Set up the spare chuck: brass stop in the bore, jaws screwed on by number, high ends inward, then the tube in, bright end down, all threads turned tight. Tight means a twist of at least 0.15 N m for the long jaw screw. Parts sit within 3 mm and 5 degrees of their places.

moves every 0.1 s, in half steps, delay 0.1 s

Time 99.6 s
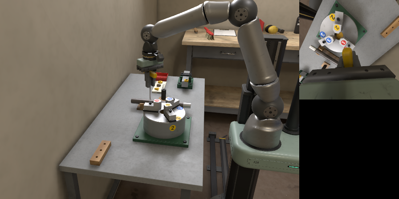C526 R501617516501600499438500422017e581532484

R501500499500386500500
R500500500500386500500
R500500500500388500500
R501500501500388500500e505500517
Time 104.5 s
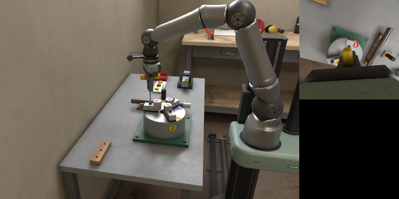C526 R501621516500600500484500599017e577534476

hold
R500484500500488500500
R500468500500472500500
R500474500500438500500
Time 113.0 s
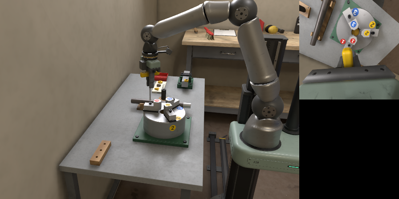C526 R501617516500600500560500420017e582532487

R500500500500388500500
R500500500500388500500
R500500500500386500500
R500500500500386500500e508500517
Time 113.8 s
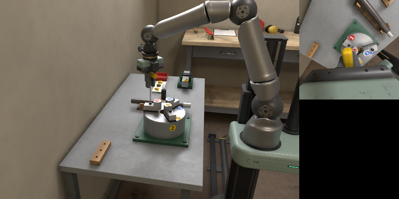C526 R501617516500600500574500567017e584532491

hold
hold
R500506500
R500514500
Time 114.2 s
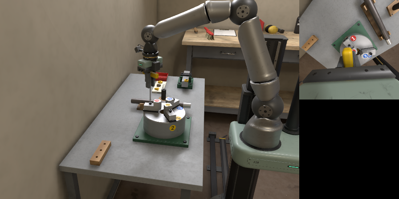C526 R501618516500600500571500570017e584532491

R500520500
R500518500500508500500
R499510501500548500500
R500504500500592500500
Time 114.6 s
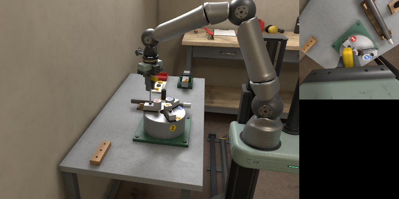C526 R501621516500600500582500558017e583533491

R500500500500612500500
R500500500500614500500
R500500500500616500500
R500500500500616500500
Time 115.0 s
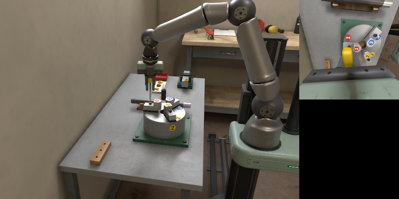C526 R501621516500600500597500475017e581533488

R500500500500616500500
R499500499500616500500e496502493
R499500499500616500500
R500500500500616500500
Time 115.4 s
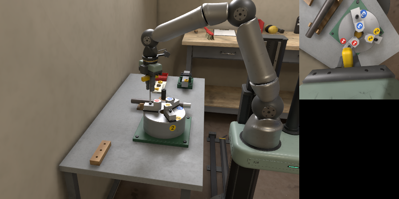C526 R501621516500600500531500405017e581533486

R500500500500616500500
R500500500500616500500
R500500500500616500500
R499500499500614500500
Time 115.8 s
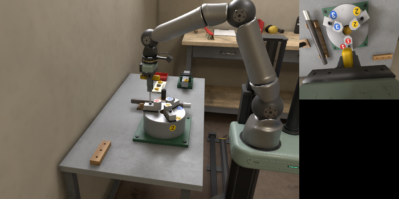C526 R501621516500600500455500411017e579533483

R500502500500614500500
R500502500500616500500e497500491
R500500500500616500500
R500500500500616500500
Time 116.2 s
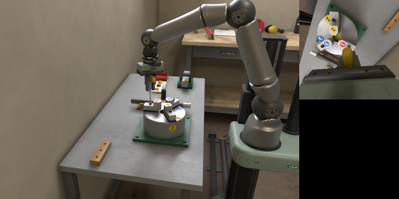C526 R501621516500600499402500478017e578533480

R500500500500616500500
R500500500500614500500
R500500500500614500500
R500500500501616499500
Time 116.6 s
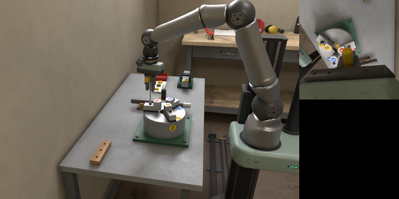C526 R501621516500600499421500562017e577534476

R500502500501616499500e493502487
R500502500500608500500
R500500500500566500500
R500500500501522499500
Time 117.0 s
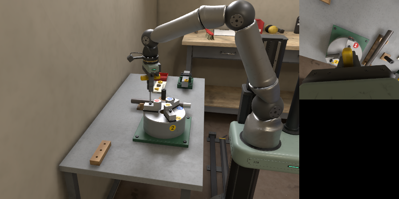C526 R501621516500600500482500598017e575534474

hold
hold
R500484500500490500500
R500468500500472500500
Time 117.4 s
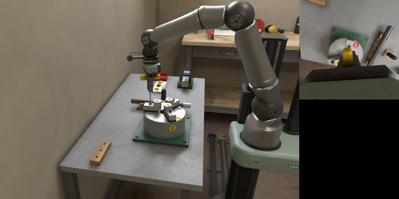C526 R501620516500600500481500598017e576534474

R500474500500438500500
R499492501500404500500
R500500500500390500500
R500500500500388500500
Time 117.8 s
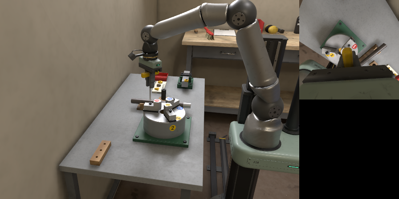C526 R501617516500600500426500567017e578533476

R500500500500386500500
R500500500499386499500
R501500499499388499500
R500500500500388500500
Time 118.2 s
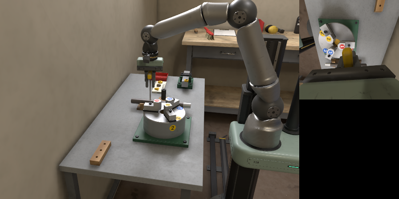C526 R501617516500600500401500487017e579533479

R500498500499386501500
R500498500500386500500e508498520
R500500500500386500500
R500500500500386500500
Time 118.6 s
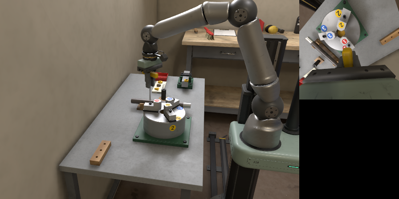C526 R501617516500600500457500410017e580532483

R500500500500386500500
R500500500500388500500
R500500500500388500500
R500500500500386500500
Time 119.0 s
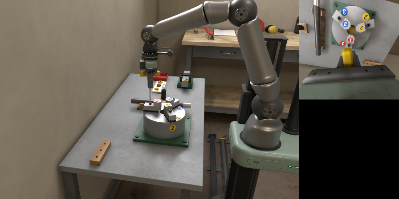C526 R501617516500600500530500405017e581532485

R501498501500386500500
R500498500500386500500
R500500500500386500500
R500500500500386500500
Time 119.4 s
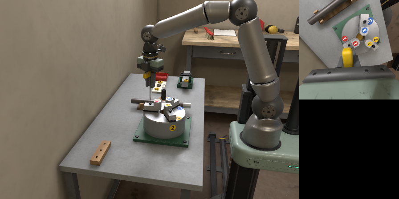C526 R501617516500600500593500462017e582532487

R500500500500386500500
R500500500500386500500e507500516
R500500500500388500500
R500500500500396500500
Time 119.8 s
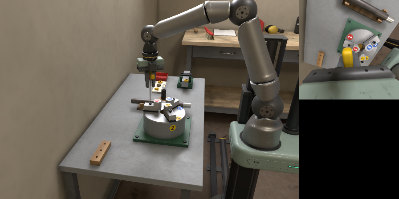C526 R501617516500600500589500546017e583532490

R499500499500434500500
hold
hold
R500500500500500500500
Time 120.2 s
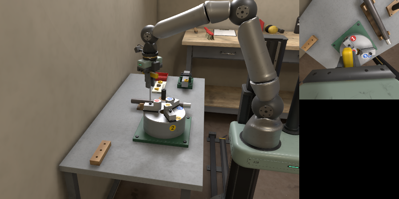C526 R501617516500600500571499570017e583532490

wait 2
R501508501
R501516501
R500520500
R500518500500506500500
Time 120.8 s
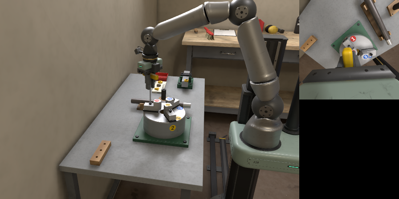C526 R501620516500600500571499570017e582533491

R500510500500544500500
R501504501500586500500
R500502500501604501500
R500502500500608500500
